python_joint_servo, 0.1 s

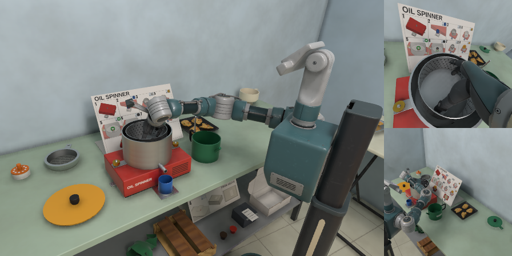R joints 90 -13 -77 69 42 -117 129, 583 182 961, 29 14 -95, 54 -84 5, 96, tips 17 -14 123, 29 128 113, 4 99 125, -18 124 115, -28 70 109. Torso joints 565. Base. Camera -85 820 1488, 50 -73 -46, -80 -59 6
arm.servo_j([1.578, -0.222, -1.351, 1.202, 0.740, -2.035, 2.251])
arm.gripper.move(0.096)
arm.move_thumb(0.017, -0.014, 0.123)
arm.move_index(0.029, 0.128, 0.113)
arm.move_middle(0.004, 0.099, 0.125)
arm.move_ring(-0.018, 0.124, 0.115)
arm.move_little(-0.028, 0.070, 0.109)
torso.move(0.565)
base.move(0.000, 0.000, 0.000)

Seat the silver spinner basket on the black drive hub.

arm.servo_j([1.610, -0.238, -1.389, 1.161, 0.797, -2.034, 2.303])
arm.move_thumb(0.020, -0.029, 0.115)
arm.move_index(0.030, 0.132, 0.109)
arm.move_ring(-0.021, 0.134, 0.108)
